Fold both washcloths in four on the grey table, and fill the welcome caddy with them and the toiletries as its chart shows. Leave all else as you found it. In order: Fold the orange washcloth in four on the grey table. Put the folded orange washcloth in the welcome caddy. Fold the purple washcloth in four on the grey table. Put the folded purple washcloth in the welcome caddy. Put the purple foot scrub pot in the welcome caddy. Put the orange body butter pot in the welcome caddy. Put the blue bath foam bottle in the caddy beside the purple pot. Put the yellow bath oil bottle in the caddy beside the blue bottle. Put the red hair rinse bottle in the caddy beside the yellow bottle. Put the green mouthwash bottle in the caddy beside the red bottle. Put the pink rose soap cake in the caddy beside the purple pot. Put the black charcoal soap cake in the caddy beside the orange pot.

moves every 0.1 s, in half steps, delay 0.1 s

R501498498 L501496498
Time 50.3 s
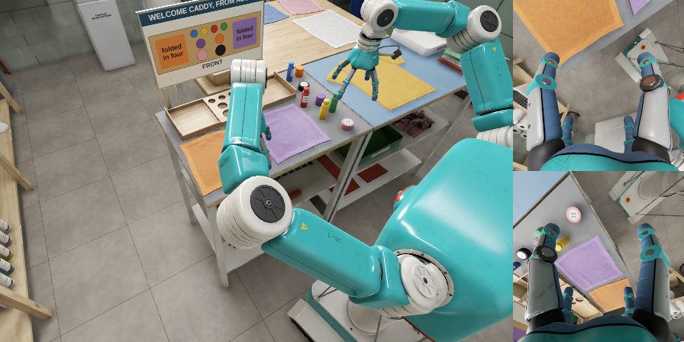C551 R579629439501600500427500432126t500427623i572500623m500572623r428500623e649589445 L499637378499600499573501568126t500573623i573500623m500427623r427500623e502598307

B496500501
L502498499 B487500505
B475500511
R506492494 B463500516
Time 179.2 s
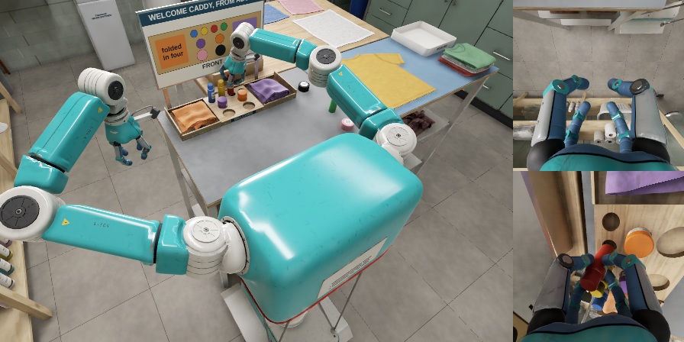C551 R481667500476594525474518405023t500482623i516500622m500519623r478500623e556620450 L421648383500600499597500475040t500527623i527500623m500473623r473500623e402618317

R506502500m498486494
R504504499m498486494
R502506499m498486494
R502506499m498486494
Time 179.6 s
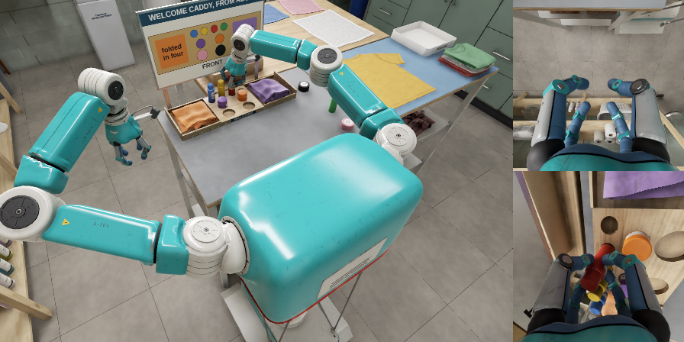C551 R482668500478594526474520405023t500482623i516500622m500519623r478500623e557620451 L421648383500600499597500475040t500527623i527500623m500473623r473500623e402618317

R501506498m498486494e500498500
R501506498i492500497m498486494
R501504498m498486494
R502506499m498486493
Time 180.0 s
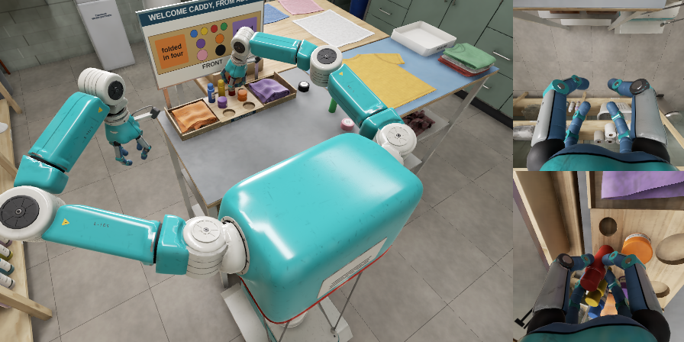C551 R482671500478594526474520405023t500482623i516500622m500519623r478500623e557621451 L421648383500600500597500475040t500527623i527500623m500473623r473500623e402618317

Rm498486493
Rm498486494
Ri492500496m498486494
Rm498486494
Rt500507497i494500497m498490495r509500496
Rt500502499i498500499m499496499r503500499
R499496498t500499500i501500500m500501500r499500500
Rt500498500i502500500m500502500r498500500
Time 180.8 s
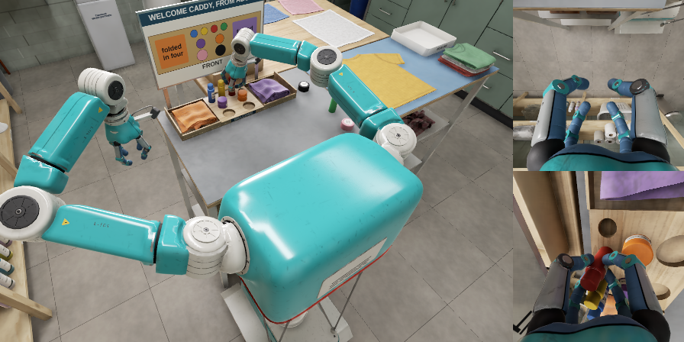C551 R482671500478594526474520405024t500482623i517500622m500519623r478500623e557621451 L421648383500600499597500475040t500527623i527500623m500473623r473500623e402618317

Rt500497500i503500500m500503500r497500500
Rt500496500i504500500m500504500r496500500
Rt500488500i513500500m500511500r488500500
Rt500489500i513500500r491500500
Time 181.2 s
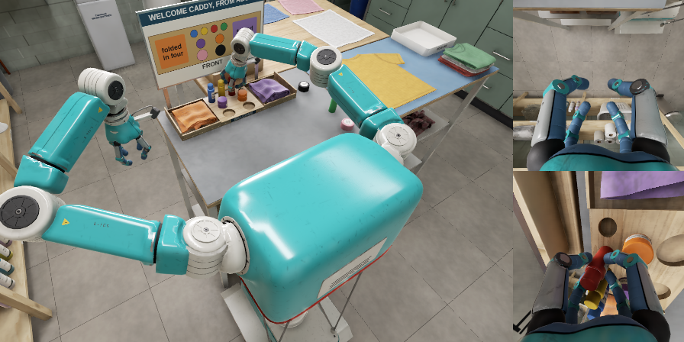C551 R482671500478594526474520405031t500478623i520500623m500523624r475500623e557621451 L421648383500600499597500475040t500527623i527500623m500473623r473500623e402618317

Rr496500500
hold
hold
hold
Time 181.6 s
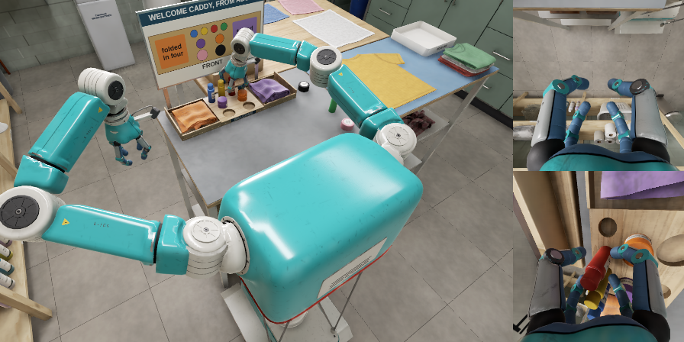C551 R482671500478594526474520405051t500468623i532500623m500532624r467500623e557621451 L421648383500600499597500475040t500527623i527500623m500473623r473500623e402618317

R502494499
R504474499
R510450497
R531432491
R555428487498500501500
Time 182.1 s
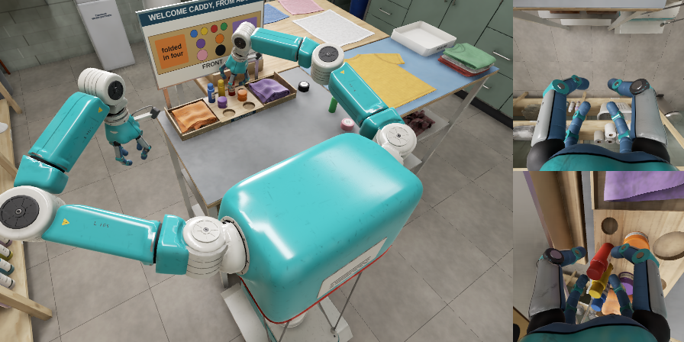C551 R484665500478594526474520405051t500468623i533500623m500532624r468500623e558619451 L421648383500600499597500475040t500527623i527500623m500473623r473500623e402618317

R581448484497500503500e599452524
R597476481497498505500
R604492479497498505500
R606496478497498503500
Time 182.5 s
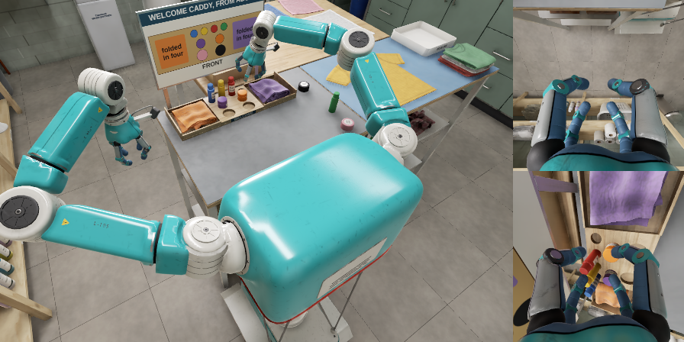C551 R501656497475594525474518405051t500468623i533500623m500532624r468500623e578609455 L421648383500600499597500475040t500527623i527500623m500473623r473500623e402618317

R604496477497498503500
R604496477497498505500e612492491
R604498477495500506500
R604498479
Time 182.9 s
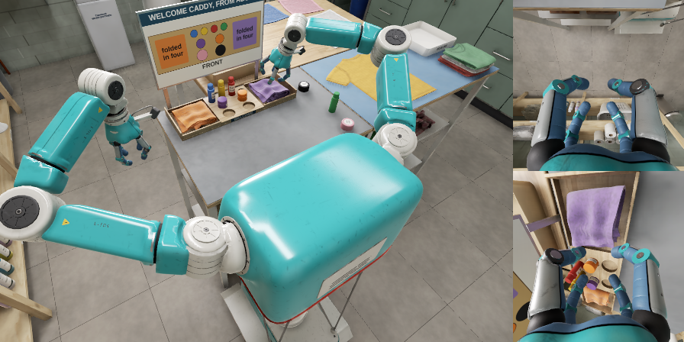C551 R524656492471593523474516405051t500468623i533500623m500532624r468500623e604608456 L421648383500600499597500475040t500527623i527500623m500473623r473500623e402618317

R604496479497498503500
R604496479497498503500
R604498479497498503500
R602498479497498503500
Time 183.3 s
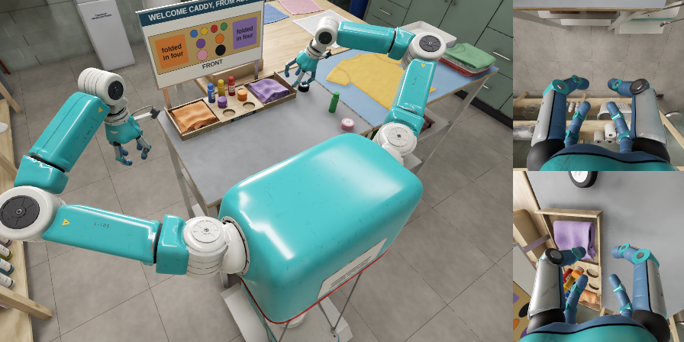C551 R546656488469593521474513404051t500468623i533500623m500532624r468500623e626609450 L421648383500600499597500475040t500527623i527500623m500473623r473500623e402618317

R604498479497500505500
R604496479497500505500
R604496479497498503500
R597498481497498503500
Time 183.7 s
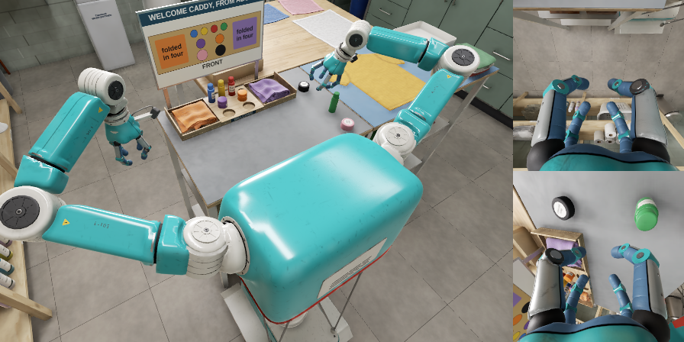C551 R565656484466592519474510404051t500468623i533500623m500532624r468500623e646612437 L421648383500600499597500475040t500527623i527500623m500473623r473500623e402618317

R577506485
R555512489499500502500
R527508494
hold
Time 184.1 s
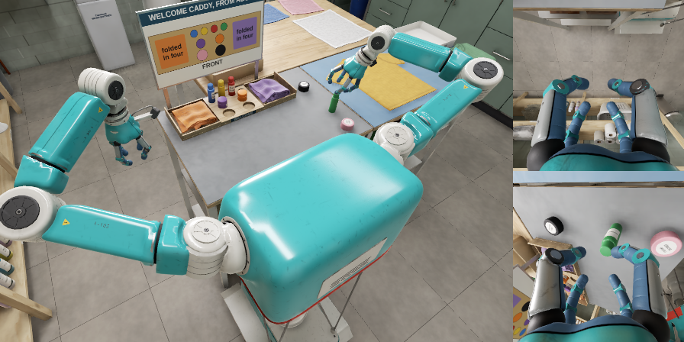C551 R582658480463591517475508404051t500468623i533500623m500532624r468500623e657614425 L421648383500600499597500475040t500527623i527500623m500473623r473500623e402618317

R500498500
hold
hold
hold
R500516500t500505500i496500500m500494499r505500500
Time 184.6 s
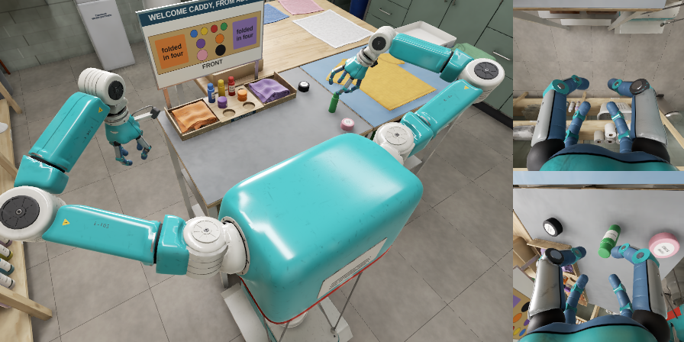C551 R583658480463591517475508403051t500468623i533500623m500532624r468500623e658614424 L421648383500600500597500475040t500527623i527500623m500473623r473500623e402618317

R499534502
R500546500t500505500m500494500r505500500
R500550500t500505500i496500501m500495500r505500500
R502548499t500505500i496500501m500495500r505500500
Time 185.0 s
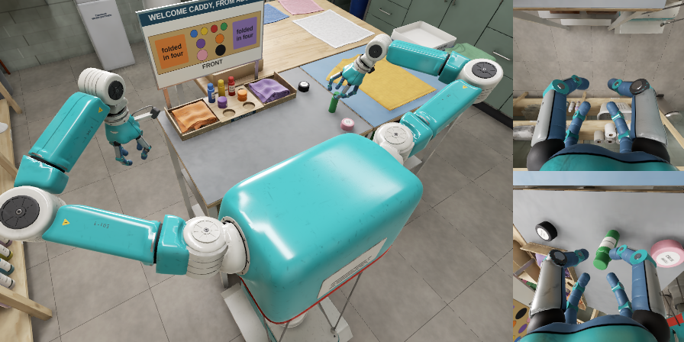C551 R583666480463591517475508403040t500473623i529500623m500527623r473500623e657614425 L421648383500600499597500475040t500527623i527500623m500473623r473500623e402618317

R502540499t500505500i496500500m500495500r505500500
R501520498t500505500i494500500m500495500r505500500
R499504498t500505500i494500500m500495500r505500500
Rt500505500i495500500m500495500r505500500
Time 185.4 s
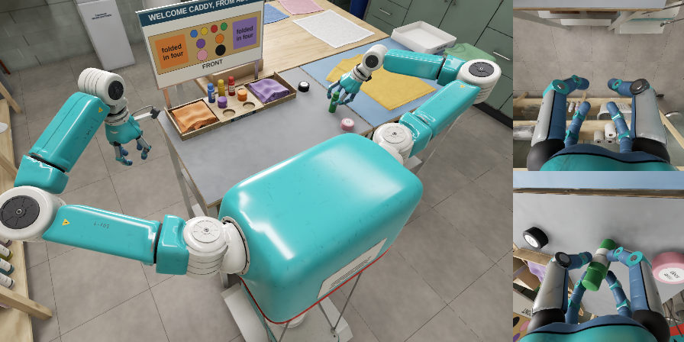C551 R583673480463591517475508403028t500479623i524500623m500521623r478500623e657615425 L421648383500600499597500475040t500527623i527500623m500473623r473500623e402618317

Rt500505500i494500500m500495500r505500500
Rt500503498i495500498m500496498r504500498
Rt500507496i489500495m500490495r510500495
Rt500511494i483500492m500484492r516500492
R499494498t500512494i483500491m500483491
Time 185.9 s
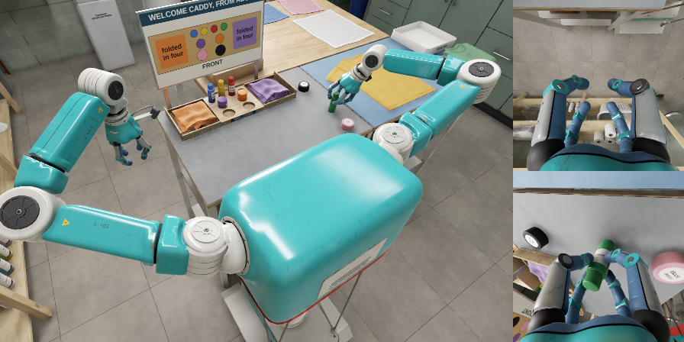C551 R583673481463591517475508403024t500482623i521500624m500519623r481500623e657615425 L421648383500600500597500475040t500527623i527500623m500473623r473500623e402618317

R499474498
R494450500t500511495i484500492
R473432506m500484492
R448428514499500498500
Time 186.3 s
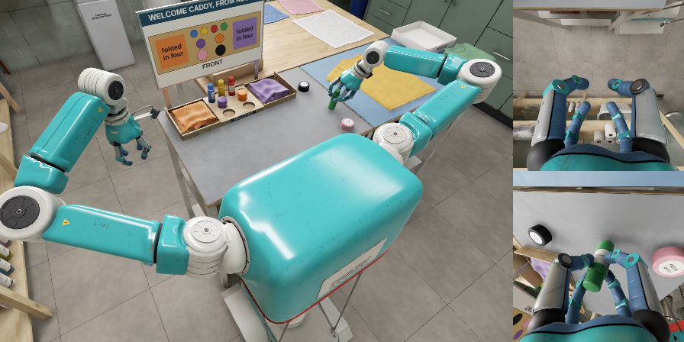C551 R583670480463591517475508403022t500482623i520500623m500518623r482500622e657614425 L421648383500600499597500475040t500527623i527500623m500473623r473500623e402618317

R423450521e445484561
R407474524497500497500e429482570
R401488526499500496500e419482569
R399496527
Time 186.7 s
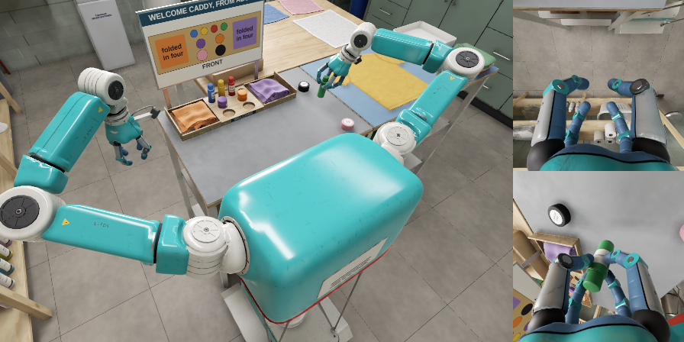C551 R567658485465592516475507403022t500482623i520500623m500518623r482500622e646611437 L421648383500600500597500475040t500527623i527500623m500473623r473500623e402618317

R399498527499500498500
R401498524
R401498526499500498500
R399496527499500496500
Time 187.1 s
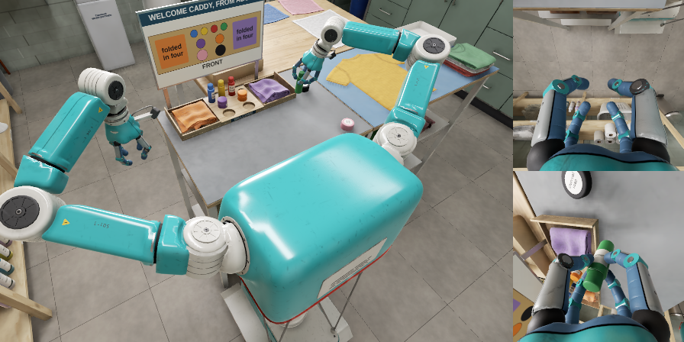C551 R545658491467593515475507403022t500482623i520500623m500518623r482500622e627610450 L421648383500600500597500475040t500527623i527500623m500473623r473500623e402618317

R399496527
R399496527499500498500e392500523
R401498526499500498500e390504515
R401496524501500498500e385510508
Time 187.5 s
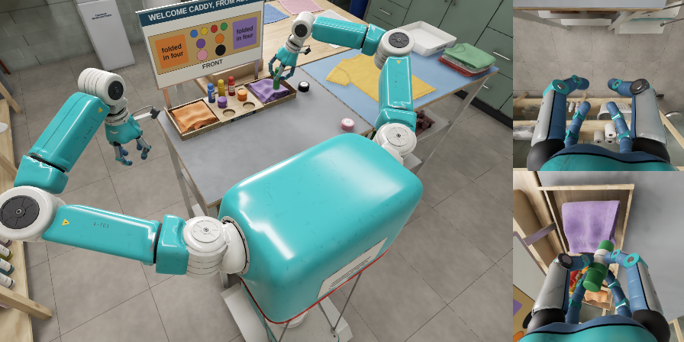C551 R524658497469594514476506403022t500482623i520500623m500518623r482500622e604610457 L421648383500600500597500475040t500527623i527500623m500473623r473500623e402618317

R401498526499500498500e380512497
R402498528499500498500e371520487
R411508525501502498500
R426526518
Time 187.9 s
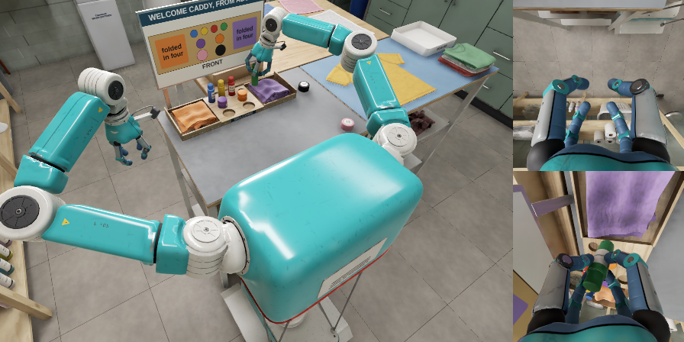C551 R502658503471595513476506403022t500482623i520500623m500518623r482500622e578613457 L421648383500600500597500475040t500527623i527500623m500473623r473500623e402618317

R455538512500500500500
R483540505500500500500
R499522502
hold
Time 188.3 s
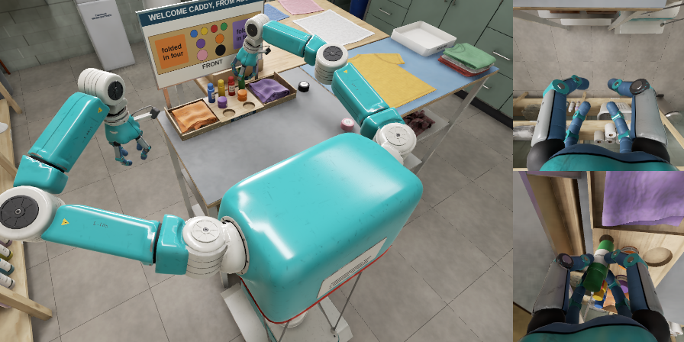C551 R491666506472595512476506403022t500482623i520500623m500518623r482500622e561621453 L421648383500600499597500475040t500527623i527500623m500473623r473500623e402618317

R502496499
hold
hold
hold
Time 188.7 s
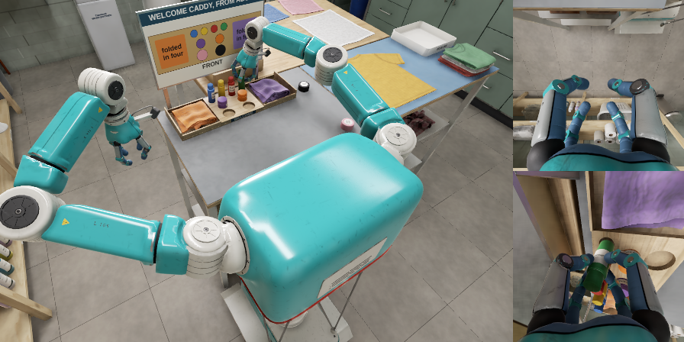C551 R491667506472595513476506403022t500482623i520500623m500518623r482500622e562621453 L421648383500600499597500475040t500527623i527500623m500473623r473500623e402618317

R500498500
R500502500502500501500
R500508500
R502508499502500501500
R501508498
